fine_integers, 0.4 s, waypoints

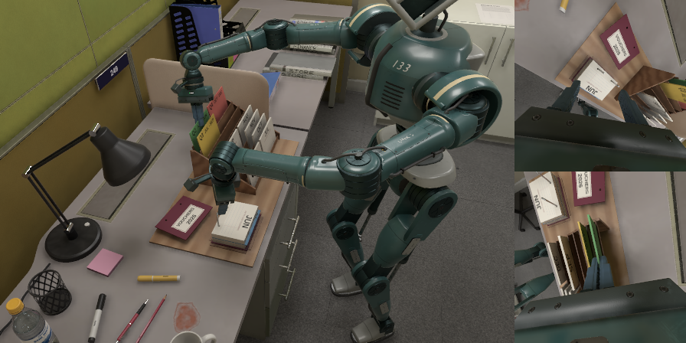R 598 -313 211, 2 37 -93, 83 -52 -19, 2. L 606 76 229, 8 -34 -94, -3 -94 33, 70. Base. Camera 703 883 1047, -18 -72 -67, -96 26 -2
59771,-31284,21136,-24772,-13224,-2771,212,60578,7560,22905,27974,-224,1158,7000,0,0,0

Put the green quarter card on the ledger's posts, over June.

59780,-31041,30833,-25840,-14308,-4294,34,60566,7585,22924,27974,-224,1159,7000,-7,21,-2
